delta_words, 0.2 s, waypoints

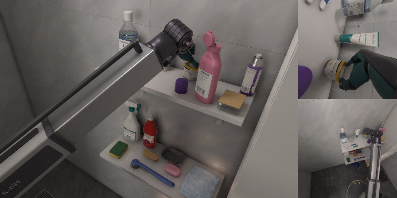R 182 332 772, 68 70 23, -32 0 95, 21, tips 16 19 121, 16 76 123, 7 34 81, -8 30 73, -18 31 66. Camera 1753, 2 55 83, 100 -4 0

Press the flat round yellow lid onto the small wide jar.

R right 0 open 4t500500501i499503500m499502505r499501505l500501505
